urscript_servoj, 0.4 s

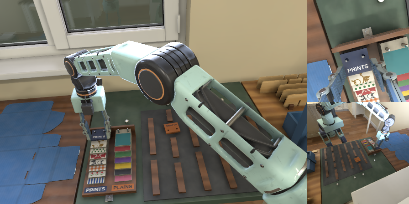R joints -24 61 -3 52 3 68 41, 645 260 83, 0 1 -100, -34 -94 -1, 55. Torso joints 302. Camera -15 299 703, 73 -28 -62, -40 -91 -5
servoj([-0.4179, 1.0564, -0.0471, 0.9036, 0.0497, 1.1788, 0.7221])
rq_move(153)
set_torso([0.302])

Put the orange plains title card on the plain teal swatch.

servoj([-0.4181, 1.0542, -0.0478, 0.9068, 0.0504, 1.1774, 0.7242])
rq_move(129)
